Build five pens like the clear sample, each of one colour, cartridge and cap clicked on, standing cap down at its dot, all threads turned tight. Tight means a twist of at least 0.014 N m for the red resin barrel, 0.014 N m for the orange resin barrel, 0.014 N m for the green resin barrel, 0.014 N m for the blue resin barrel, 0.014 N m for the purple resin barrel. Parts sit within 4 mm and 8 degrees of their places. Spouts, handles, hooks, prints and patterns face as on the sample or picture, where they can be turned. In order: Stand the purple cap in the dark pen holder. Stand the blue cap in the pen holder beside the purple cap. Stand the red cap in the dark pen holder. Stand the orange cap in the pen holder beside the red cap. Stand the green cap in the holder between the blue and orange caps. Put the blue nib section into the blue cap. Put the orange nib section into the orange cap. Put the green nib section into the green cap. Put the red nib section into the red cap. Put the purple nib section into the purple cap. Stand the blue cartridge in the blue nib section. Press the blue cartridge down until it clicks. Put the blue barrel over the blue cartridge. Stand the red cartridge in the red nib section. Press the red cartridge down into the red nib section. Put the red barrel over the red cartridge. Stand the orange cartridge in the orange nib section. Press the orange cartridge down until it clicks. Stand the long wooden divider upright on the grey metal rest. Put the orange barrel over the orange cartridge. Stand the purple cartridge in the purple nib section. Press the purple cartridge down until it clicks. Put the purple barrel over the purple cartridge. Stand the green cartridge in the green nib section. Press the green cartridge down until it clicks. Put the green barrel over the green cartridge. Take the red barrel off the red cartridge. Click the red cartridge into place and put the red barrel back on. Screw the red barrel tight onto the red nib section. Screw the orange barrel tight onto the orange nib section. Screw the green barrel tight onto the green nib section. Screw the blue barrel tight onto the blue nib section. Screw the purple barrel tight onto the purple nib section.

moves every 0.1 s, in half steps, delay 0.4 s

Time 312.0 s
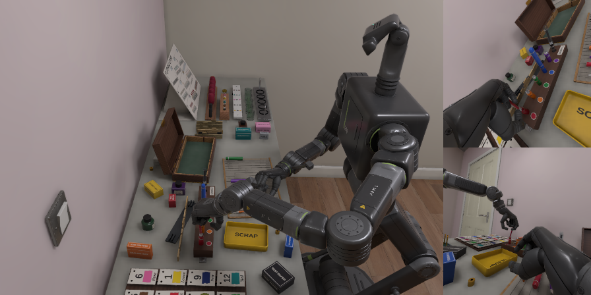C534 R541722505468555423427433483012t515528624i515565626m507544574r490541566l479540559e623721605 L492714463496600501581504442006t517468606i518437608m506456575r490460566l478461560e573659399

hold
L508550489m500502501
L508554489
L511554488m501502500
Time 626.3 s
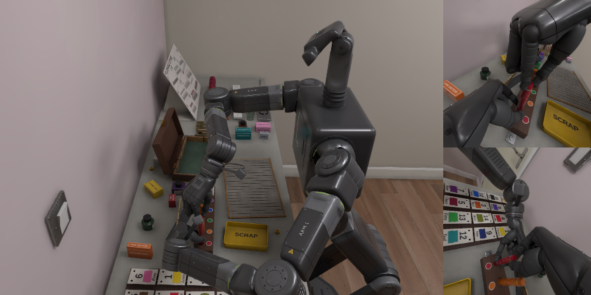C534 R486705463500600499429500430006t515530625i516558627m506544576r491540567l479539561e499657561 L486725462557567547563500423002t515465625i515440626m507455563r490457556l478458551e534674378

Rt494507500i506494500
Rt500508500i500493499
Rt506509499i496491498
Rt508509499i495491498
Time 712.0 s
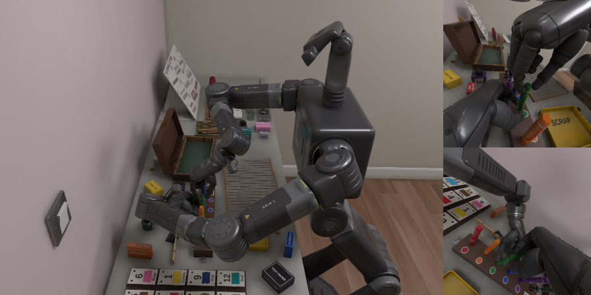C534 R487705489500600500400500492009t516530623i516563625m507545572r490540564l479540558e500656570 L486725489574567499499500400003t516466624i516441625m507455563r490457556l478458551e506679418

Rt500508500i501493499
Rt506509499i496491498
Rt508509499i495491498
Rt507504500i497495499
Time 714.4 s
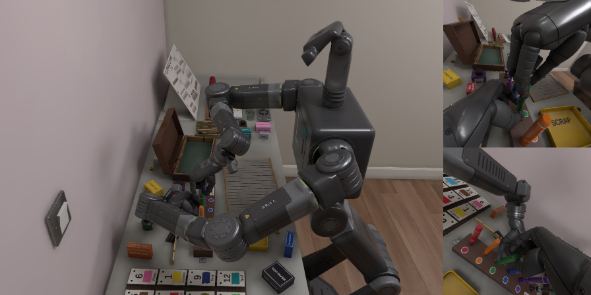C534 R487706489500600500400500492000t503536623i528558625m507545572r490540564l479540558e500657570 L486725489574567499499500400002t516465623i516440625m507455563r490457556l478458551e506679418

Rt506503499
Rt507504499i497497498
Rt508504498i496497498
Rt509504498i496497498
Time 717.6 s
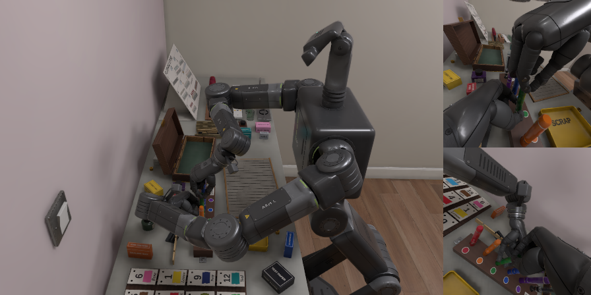C534 R487706489500600499400500492000t517540622i517553623m507545572r490540564l479540558e500657570 L486725489574567499499500400002t515465623i516440625m507455563r490457556l478458551e506679418

Rt487506500i511497500
Rt491507500i508494500
Rt498508500i502493500
Rt505509499i497491498 Lt500490497
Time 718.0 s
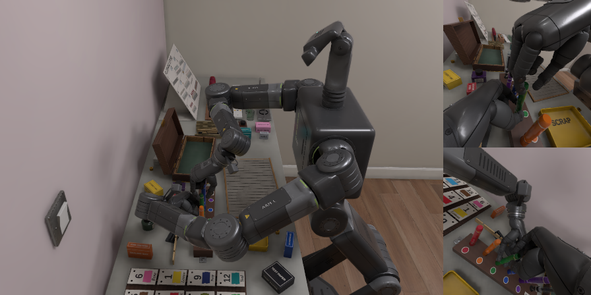C534 R487706489500600500400500492009t511530624i520563625m507545572r490540564l479540558e500657570 L486725489574567499499500400003t515465623i516440625m507455563r490457556l478458551e506679418

Rt508509499i495491498
Rt507505499i496495498
Rt507503500
Rt507503499i497496498
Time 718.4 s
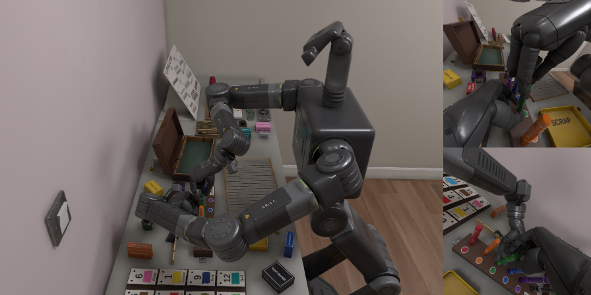C534 R487706489500600500400500492000t504539624i526555625m507545572r490540564l479540558e500657570 L486725489574567499499500400003t516466624i516441625m507455563r490457556l478458551e506679418

Rt508504498i497496498
Rt508504498i496496498
Rt509505498i496496498
Ri496495498
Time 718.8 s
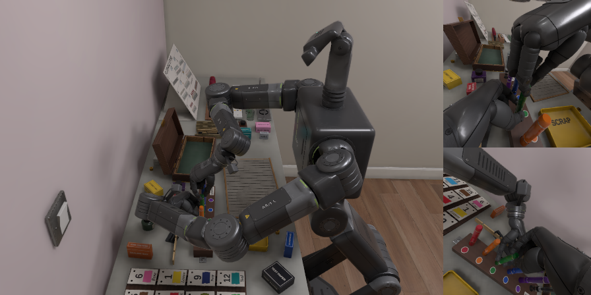C534 R487706489500600500400500492000t507538624i524555625m507545572r490540564l479540558e500657570 L486725489574567499499500400003t515466624i516441625m507455563r490457556l478458551e506679418

Rt507505498i497495498
hold
Rt500494501i498505501
Rt498490501i498510501
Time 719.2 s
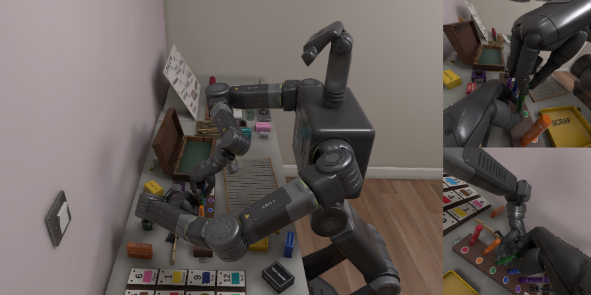C534 R487706489500600500400500492000t514538623i519556625m507545572r490540564l479540558e500657570 L486725489574567499499500400003t515465623i516440625m507455563r490457556l478458551e506679418

Rt498489501
Rt495494501i502506501
Rt491499500i508501500
Rt487504500i511496500
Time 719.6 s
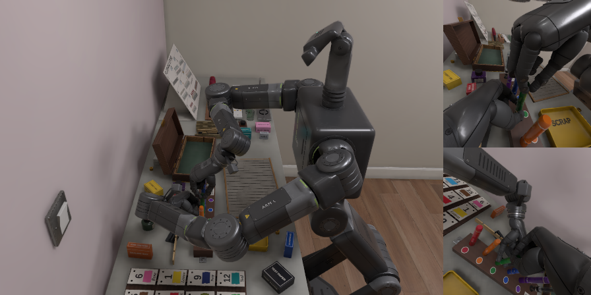C534 R487706489500600500400500492001t517536623i516558625m507545572r490540564l479540558e500657570 L486725489574567499499500400002t515465623i516440625m507455563r490457556l478458551e506679418

Rt489506500i510494500
Rt495507500i504493500
Rt503508500i499492499
Rt507510499i495491498
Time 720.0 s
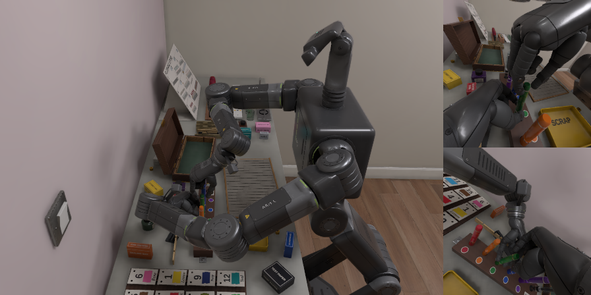C534 R487706489500600500400500492008t508531624i523563625m507545572r490540564l479540558e500657570 L486725489574567499499500400002t515465623i516440625m507455563r490457556l478458551e506679418

Rt508506499
Ri497496499
Rt506503499
Rt507503499i497497498
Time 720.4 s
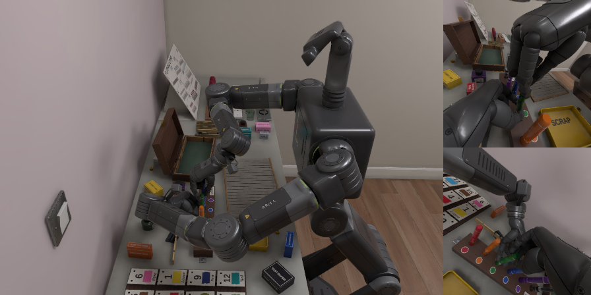C534 R487706489500600500400500492000t505539624i525554625m507545572r490540564l479540558e500657570 L486725489574567499499500400003t515466623i516440625m507455563r490457556l478458551e506679418

Rt507503499i496497498
Rt508504498i496497498
Rt505503498i496499499
Rt505503498i497499499
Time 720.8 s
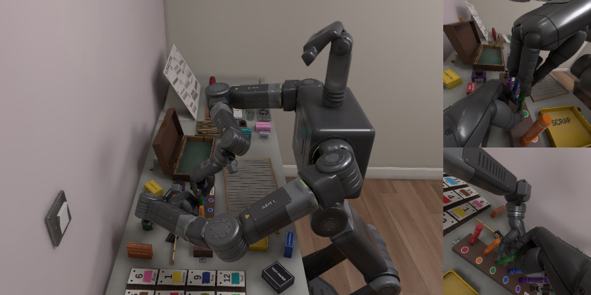C534 R487706489500600500400500492000t508539624i523554625m507545572r490540564l479540558e500657570 L486725489574567499499500400003t515465623i516440625m507455563r490457556l478458551e506679418

hold
Rt500493502i498508502
Rt500490502i498511502
Rt500489501i498512502
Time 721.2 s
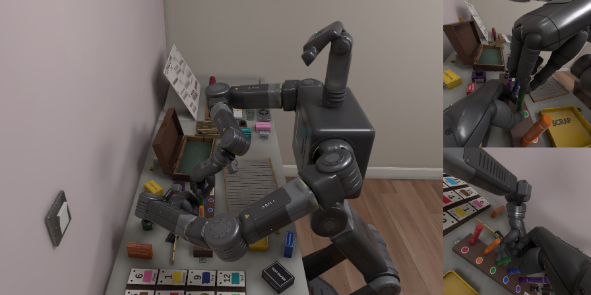C534 R487706489500600499400500492000t516542622i518552623m507545572r490540564l479540558e500657570 L486725489574567499499500400002t515465623i516440625m507455563r490457556l478458551e506679418

R502500504t498493501i500509502
Rt493497500i505506501
Rt488502500i510499500
Rt487506500i511495500
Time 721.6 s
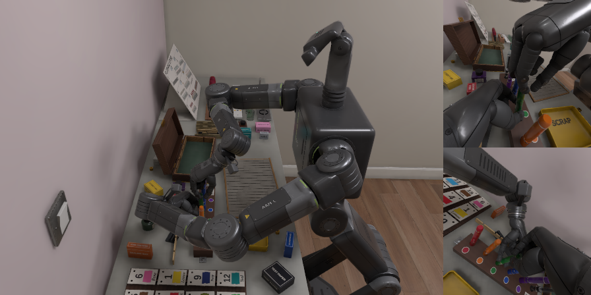C534 R487706489500600499400500492003t517533624i517558624m507545572r490540564l479540558e500657570 L486725489574567499499500400002t515465623i516440625m507455563r490457556l478458551e506678418

Rt492507500i507494500
Rt499508500i500493500
Rt506509499i496491498
Rt508509499i495491498
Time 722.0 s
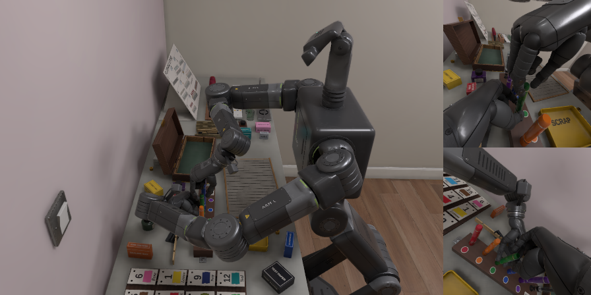C534 R487706489500600500400500492006t506532624i525561625m507545572r490540564l479540558e500657570 L486725489574567499499500400002t515465623i516440625m507455563r490457556l478458551e506679418

Rt507504500i496495499
Ri497497499
Rt506502499
Rt507503498i497497498
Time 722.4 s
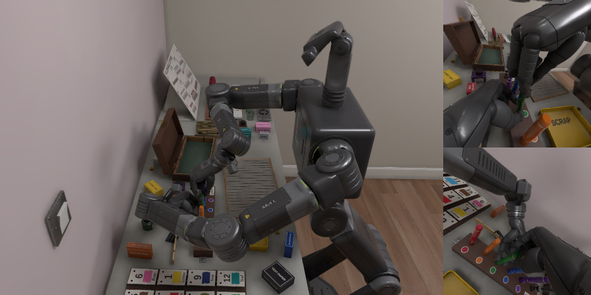C534 R487706489500600500400500492000t506540624i525553625m507545572r490540564l479540558e500657570 L486725489574567499499500400003t515465623i516440625m507455563r490457556l478458551e506679418

Rt507503498i496498498
Rt505503498i496499499
Rt505502498i497500499
Ri498499500
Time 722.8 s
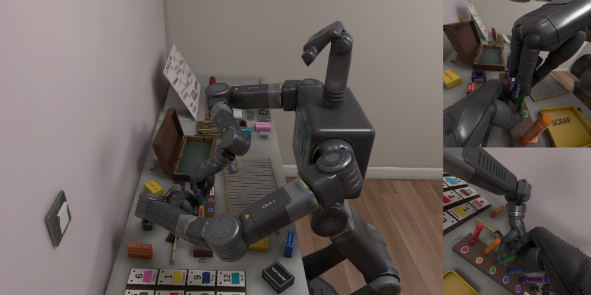C534 R487706489500600500400500492000t511540624i522553624m507545572r490540564l479540558e500657570 L486725489574567499499500400002t515465623i516440625m507455563r490457556l478458551e506679418

Rt504502499
Rt501492502i497509502
Rt501490502i497512502
Rt500490501
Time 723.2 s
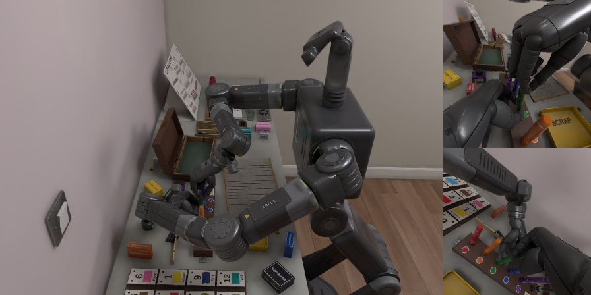C534 R487706489500600499400500492000t515541622i518552623m507545572r490540564l479540558e500657570 L486725489574567499499500400002t515465623i516440625m507455563r490457556l478458551e506678418

Rt495494500i502508501
Rt490500500i508504501
Rt487505500i511500501
Rt490507500i509495500
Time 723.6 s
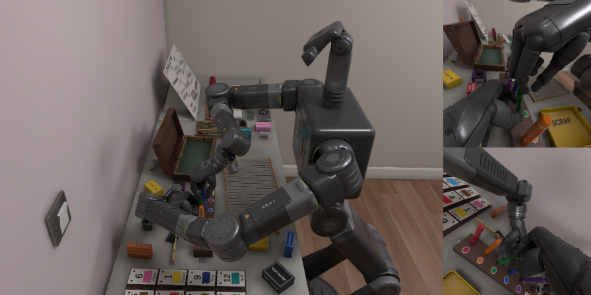C534 R487706489500600499400500492005t516532624i516558624m507545572r490540564l479540558e500657570 L486725489574567499499500400002t515465623i516440625m507455563r490457556l478458551e506678418

Rt497507500i504493500
Rt504508500i498492499
Rt507509499i495491498
Rt508505500i496494498
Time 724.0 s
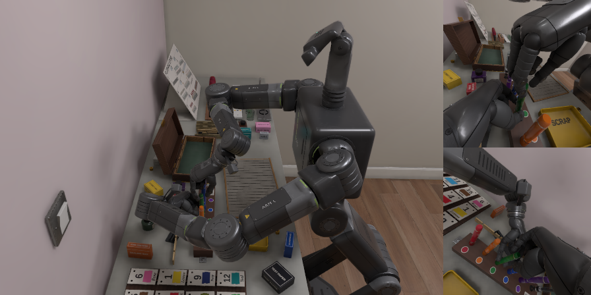C534 R487706489500600500400500492004t503534624i526560625m507545572r490540564l479540558e500657570 L486725489574567499499500400002t515465623i516440625m507455563r490457556l478458551e506679418

hold
Rt504501499i498500499
Rt503500499i498501500
Rt504500499i497501500
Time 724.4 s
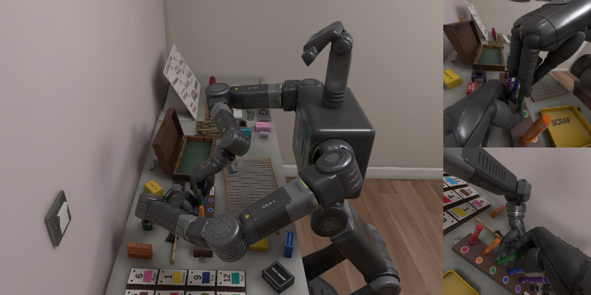C534 R487706489500600500400500492000t508542623i523551624m507545572r490540564l479540558e500657570 L486725489574567499499500400002t515465623i516441625m507455563r490457556l478458551e506678418

Rt504500499i496501500
Rt505501499
Rt505501499i497500500
hold
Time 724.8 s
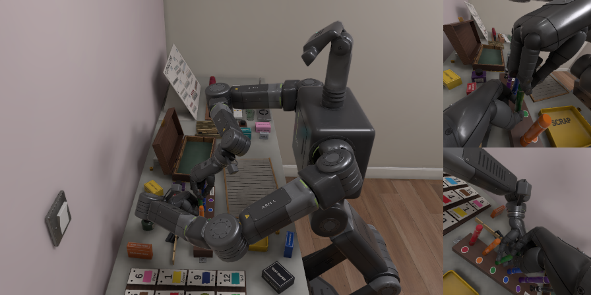C534 R487706489500600500400500492000t512542623i521551623m507545572r490540564l479540558e500657570 L486725489574567499499500400002t515465623i516441625m507455563r490457556l478458551e506679418

Rt502493501i497508502
Rt502490501i498511501
Rt501490501i498512501
Rt498494500i501510501
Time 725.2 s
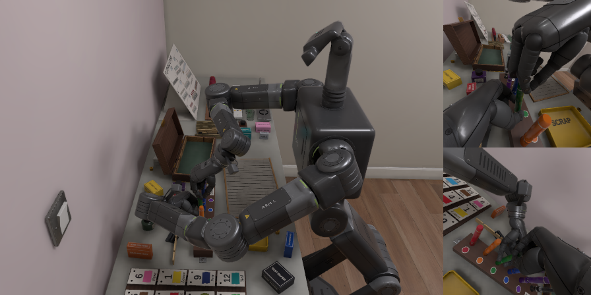C534 R487706489500600499400500492000t514540622i517552624m507545572r490540564l479540558e500657570 L486725489574567499499500400001t515464623i516441625m507455563r490457556l478458551e506679418

Rt492498500i506507502
Rt488503500i510503502
Rt488506500i510499501
Rt494507500i506495500
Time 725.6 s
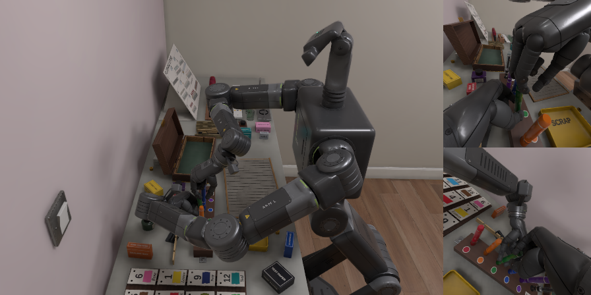C534 R488706489500600499400500491006t516531623i517558623m507545572r490540564l479540558e500657570 L486725489574567499499500400001t515464623i516441625m507455563r490457556l478458551e506679418

Rt501508500i500492499
Rt506509499i495491498
Rt507508499i495491498
Rt506504500i496496499
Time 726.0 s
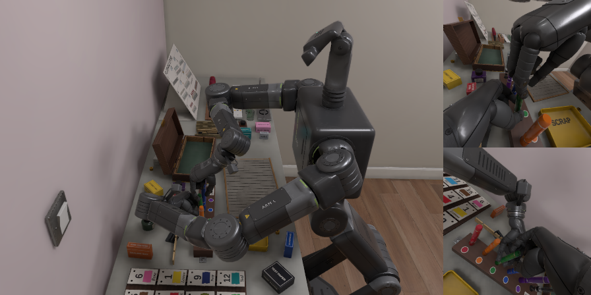C534 R487706489500600500400500492002t503535624i528559625m507545572r490540564l479540558e500657570 L486725489574567499499500400001t515465623i516441625m507455563r490457556l478458551e506679418

Ri498500500
Rt503499500i498502500
Rt504499499i498502500
Rt505499499i497501500
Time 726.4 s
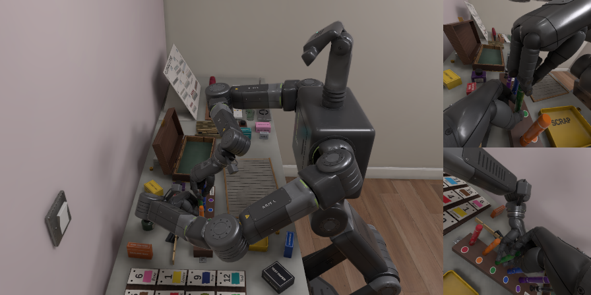C534 R487706489500600500400500492000t509543623i523549623m507545572r490540564l479540558e500657570 L486725489574567499499500400001t515465623i516441625m507455563r490457556l478458551e506679418

Rt505500499i497501500
Rt506501499i497501500
hold
hold
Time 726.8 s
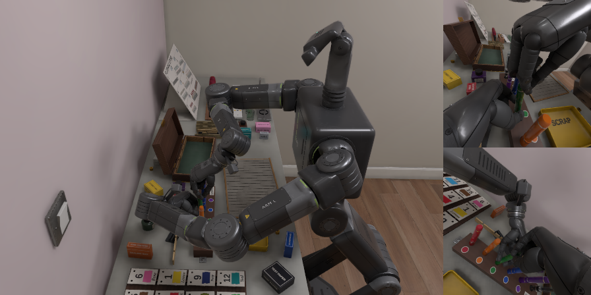C534 R487706489500600500400500492000t512542623i520551623m507545572r490540564l479540558e500657570 L486725489574567499499500400001t515465623i516441625m507455563r490457556l478458551e506679418

Rt503491501i498510502
Rt502489501i497513502 Lt501493498i502511497
Rt500490501i498512502
Rt494495501i503509502
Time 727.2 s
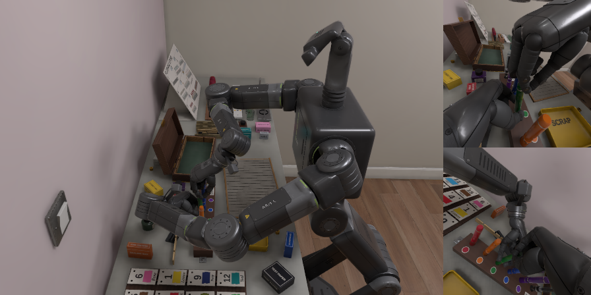C534 R487706489500600499400500492000t514541622i518552623m507545572r490540564l479540558e500657570 L486725489574567499499500400001t515464623i516441625m507455563r490457556l478458551e506679418

Rt489501500i508506502
Rt487505500i510502502
Rt491507500i508498501
Rt498508500i502494500
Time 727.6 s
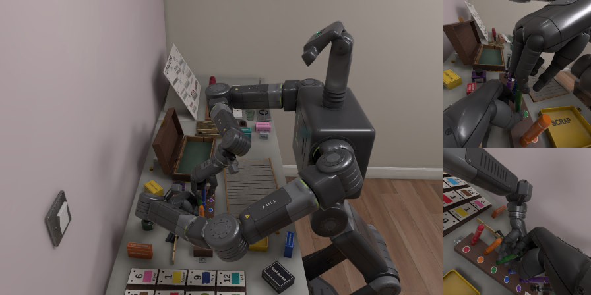C534 R488706489500600499400500492006t515530624i517556623m507545572r490540564l479540558e500657570 L486725489574567499499500400001t515464623i516441625m507455563r490457556l478458551e506679418

Rt505509499i497492498
Rt508509499i495491498
Rt508504500i497495499
Ri498498500
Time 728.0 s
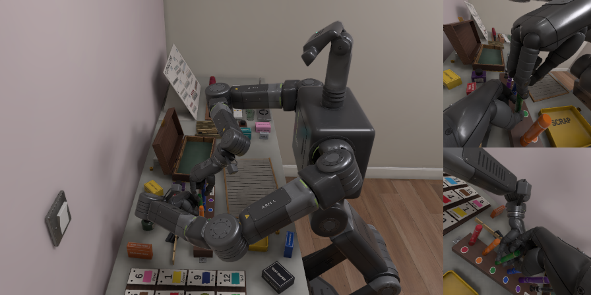C534 R487706489500600500400500492000t502536624i527558625m507545572r490540564l479540558e500657570 L486725489574567499499500400001t515465623i516442625m507455563r490457556l478458551e506679418

Rt503500500i498500500
Rt503500499
Rt504500499i497501499
Ri497500499
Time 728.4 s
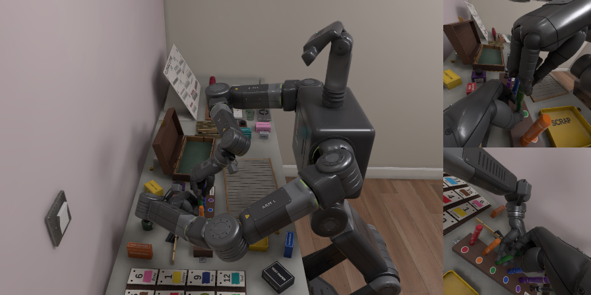C534 R487706489500600500400500492000t511543624i523551624m507545572r490540564l479540558e500657570 L486725489574567499499500400001t515465623i516442625m507455563r490457556l478458551e506679418

Rt505500499i496500499
Rt505501499
Ri498500500
Rt503493501i498509502
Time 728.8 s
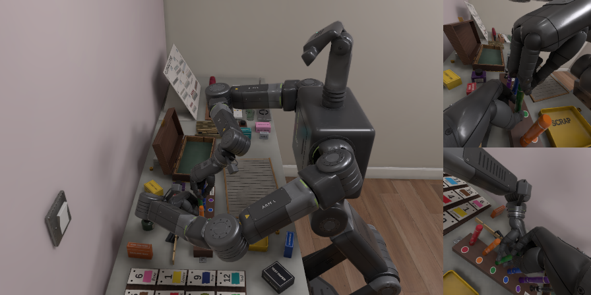C534 R487706489500600500400500492000t513542623i520552623m507545572r490540564l479540558e500657570 L486725489574567499499500400001t515465623i516442625m507455563r490457556l478458551e506679418

Rt502490501i498512502
Rt501490501i498512502
R499500504t496494501i501510502
Rt491499500i506507502
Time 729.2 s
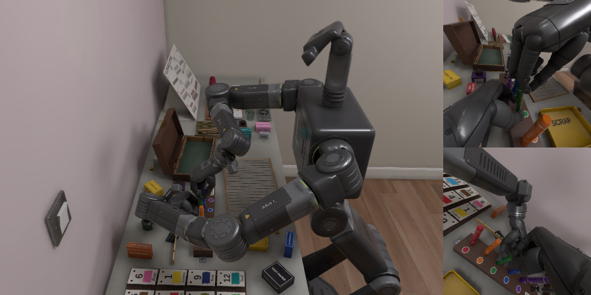C534 R487706489500600499400500492000t515539623i517552623m507545572r490540564l479540558e500657570 L486725489574567499499500400001t515465623i516441625m507455563r490457556l478458551e506679418

Rt487504500i510503502
Rt489506500i510499501
Rt495507500i505494500
Rt503508500i499492499
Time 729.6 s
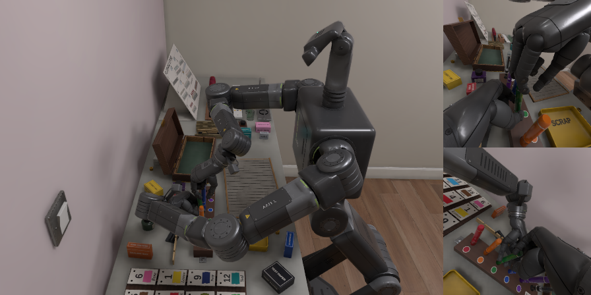C534 R487706489500600499400500492007t512530624i519559624m507545572r490540564l479540558e500657570 L486725489574567499499500400001t515465623i516441625m507455563r490457556l478458551e506679418

Rt507509499i495491498
Rt508506499
Ri497497499
Rt504500500
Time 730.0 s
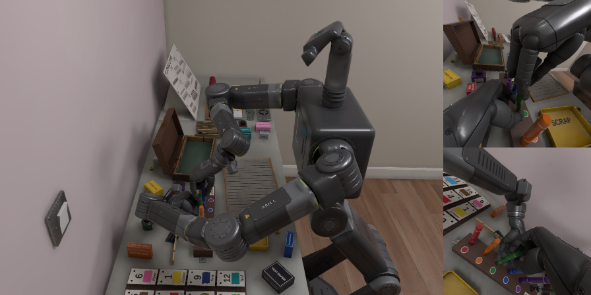C534 R487706489500600500400500492000t503537624i527556625m507545572r490540564l479540558e500657570 L486725489574567499499500400001t515465623i516442625m507455563r490457556l478458551e506679418

Rt503500499i498500499
Rt504500499i497501499
Rt504500499i496501500
Rt504500499i496501500
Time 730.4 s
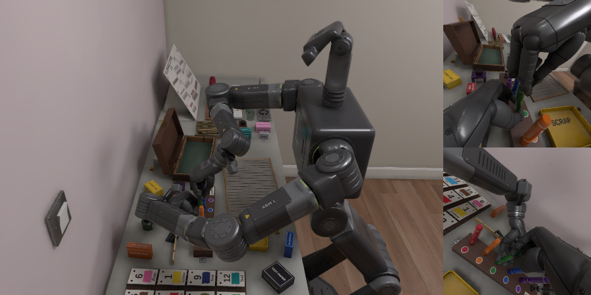C534 R487706489500600500400500492000t510543623i523551624m507545572r490540564l479540558e500657570 L486725489574567499499500400001t515465623i516442625m507455563r490457556l478458551e506679418

Rt505501499i497500500
hold
Rt503493501i498508502
Rt502491501i498511502
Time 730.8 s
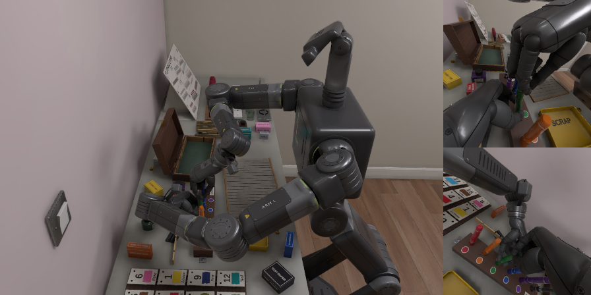C534 R487706489500600500400500492000t513541622i519552623m507545572r490540564l479540558e500657570 L486725489574567499499500400001t515465623i516442625m507455563r490457556l478458551e506679418

Rt502490501i498512502
Rt498493501i499510502
Rt493497501i504508502
Rt488502500i509504501
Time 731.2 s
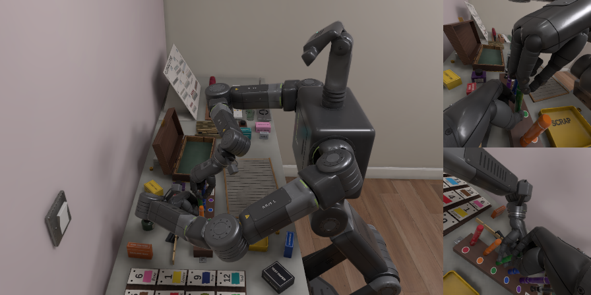C534 R487706489500600499400500492000t516536623i517554624m507545572r490540564l479540558e500657570 L486725489574567499499500400001t515465623i516441625m507455563r490457556l478458551e506679418

Rt488506500i511501501
Rt492507500i507497501
Rt500508500i501494500
Rt506509499i496491498
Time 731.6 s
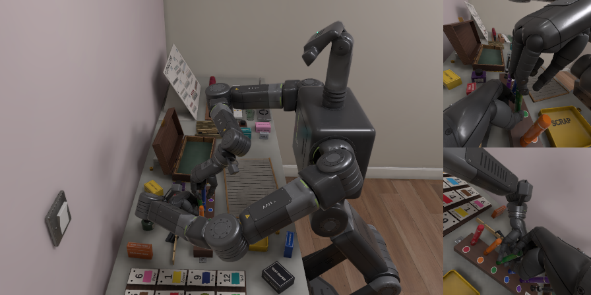C534 R487706489500600500400500492007t510530624i521560625m507545572r490540564l479540558e500657570 L486725489574567499499500400001t515465623i516442625m507455563r490457556l478458551e506679418

Rt508509499i495491498
Rt507504500i497495499
Rt504501500i498499500
Rt503500499i498501499
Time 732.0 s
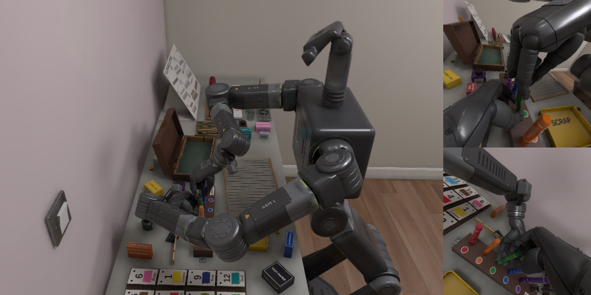C534 R487706489500600500400500492000t505539624i526555625m507545572r490540564l479540558e500657570 L486725489574567499499500400001t515465623i516442625m507455563r490457556l478458551e506679418

Rt503500499i497501499
Rt504500498i497501499
Rt505500499i497501500
Ri497501500
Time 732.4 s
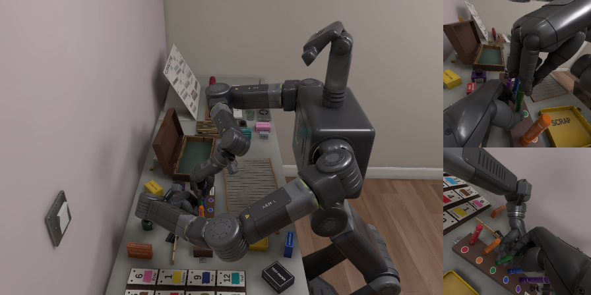C534 R487706489500600500400500492000t511542623i522550624m507545572r490540564l479540558e500657570 L486725489574567499499500400001t515465623i516442625m507455563r490457556l478458551e506679418

Rt505501499
Rt506502499
Rt503492502i497510503
Rt503489502i497513503
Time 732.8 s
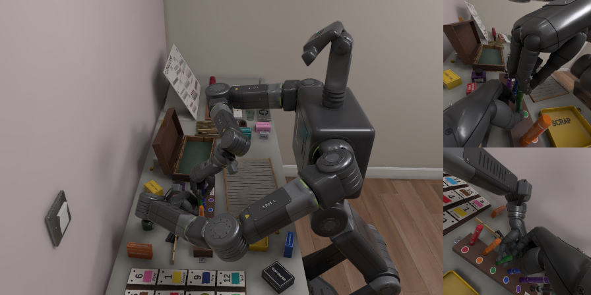C534 R487706489500600500400500492000t512541622i519551623m507545572r490540564l479540558e500657570 L486725489574567499499500400001t515465623i516442625m507455563r490457556l478458551e506679418

Rt501490501
Rt495495500i502511502
Rt490500500i507507502
Rt487505500i510504502
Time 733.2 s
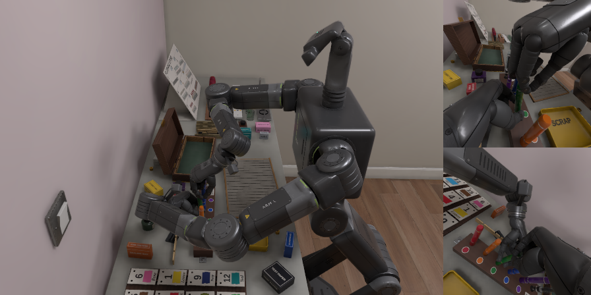C534 R487706489500600499400500492000t516535623i517553623m507545572r490540564l479540558e500657570 L486725489574567499499500400001t515465623i516442625m507455563r490457556l478458551e506679418

Rt490507500i509500501
Rt497508500i504495500
Rt504508500i498492499
Rt507509499i495491498
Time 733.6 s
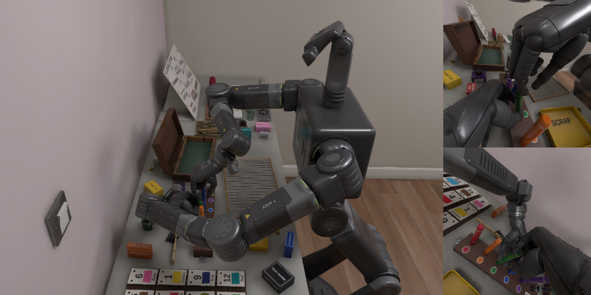C534 R487706489500600500400500492007t507531624i523560625m507545572r490540564l479540558e500657570 L486725489574567499499500400001t516465623i516442625m507455563r490457556l478458551e506679418

Rt508505499i496494498
hold
Rt504500500i498500500
Rt503500500i498501500
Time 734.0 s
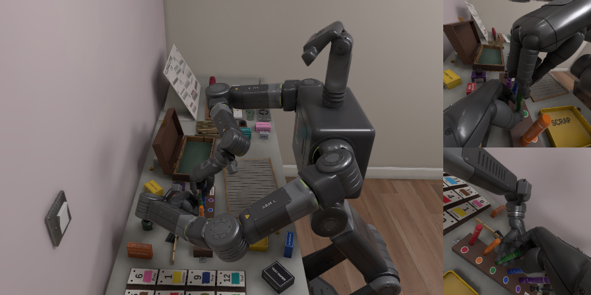C534 R487706489500600500400500492000t506541624i525553625m507545572r490540564l479540558e500657570 L486725489574567499499500400001t516465623i516442625m507455563r490457556l478458551e506679418

Rt504500499i497501500
Rt505500499i497501500
Ri497501500
Rt505501499i497500500
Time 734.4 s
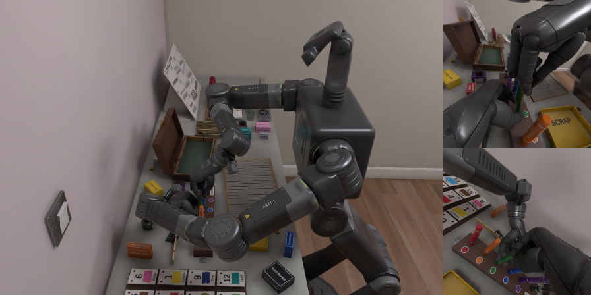C534 R487706489500600500400500492000t511542623i522551624m507545572r490540564l479540558e500657570 L486725489574567499499500400001t516465623i516442625m507455563r490457556l478458551e506679418

Rt505501499
Rt503501499i499500500
Rt502496500i498505500 Lt502493498i502511496
Rt502491501i498511501
